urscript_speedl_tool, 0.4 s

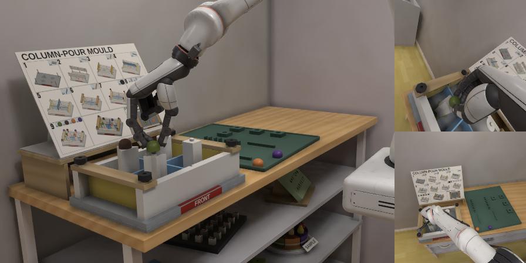R -114 258 1018, 0 100 -1, -99 0 13, 15, tips 21 46 176, 34 88 178, 8 79 178, -14 61 79, -31 59 72. Base. Camera 426, -1 23 97, 100 4 0

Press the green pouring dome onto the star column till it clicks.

speedl(in_tool([0.001, -0.001, 0.022, 0.00, 0.00, 0.00]), a=5)
rq_move(254)
set_thumb([0.000, 0.000, 0.000])
set_index([0.000, 0.000, 0.000])
set_middle([0.000, 0.000, 0.000])
set_ring([0.000, 0.000, 0.000])
set_little([0.000, 0.000, 0.000])
set_base([0.000, 0.000, 0.000])
